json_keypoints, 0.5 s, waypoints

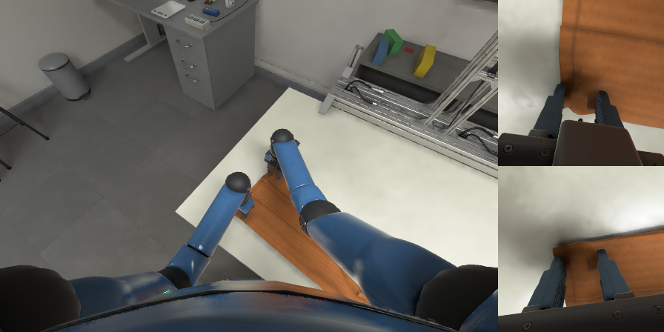R 593 -111 17, 1 1 -100, -65 -76 -1, 41. L 423 31 18, 1 0 -100, -65 -76 0, 41. Base. Head 0 58. Camera 98 0 858, 53 0 -85, 0 -100 0
{"right": {"points": [591.4, -112.1, 136.6, 612.4, -88.0, 16.9, 572.6, -134.8, 16.3]}, "left": {"points": [421.5, 31.8, 137.6, 402.8, 8.1, 17.5, 442.2, 54.8, 17.7]}, "base": [0.0, 0.0, 0.000], "head": [-0.001, 1.012]}

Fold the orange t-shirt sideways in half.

{"right": {"points": [588.9, -115.8, 131.3, 605.8, -95.6, 11.4, 572.1, -135.1, 11.2]}, "left": {"points": [419.8, 28.4, 134.6, 404.3, 9.0, 14.6, 436.6, 47.2, 14.7]}, "base": [-0.1, 0.0, 0.000], "head": [-0.001, 1.010]}
